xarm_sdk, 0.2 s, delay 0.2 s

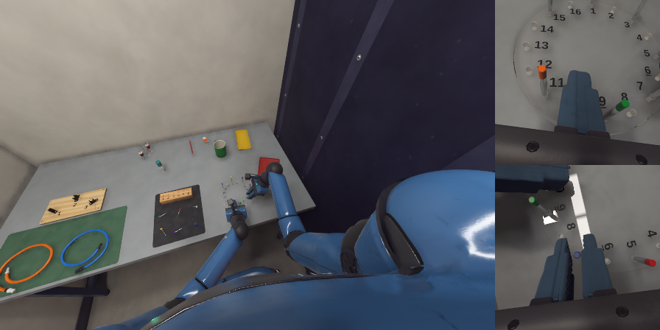R 498 -156 63, 4 50 -86, 100 -8 0, 14. L 491 -67 38, 83 -7 -56, -8 -100 0, 0. Base. Head -17 52. Camera 100 -22 856, 59 -18 -78, -29 -96 0
right.set_servo_cartesian([498.5, -156.4, 63.4, -179.9, -30.3, 85.5])
right.set_gripper_position(130)
left.set_servo_cartesian([490.9, -67.2, 38.3, 179.6, -55.9, -4.2])
left.set_gripper_position(0)
base.move(0.0, 0.0, 0.0)
head.move(-17.1, 51.7)

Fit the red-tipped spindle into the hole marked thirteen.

right.set_servo_cartesian([506.8, -160.7, 98.9, -179.8, -30.3, 85.4])
left.set_servo_cartesian([490.5, -65.6, 31.5, 179.9, -54.9, -4.5])
base.move(-0.2, 0.1, 0.0)
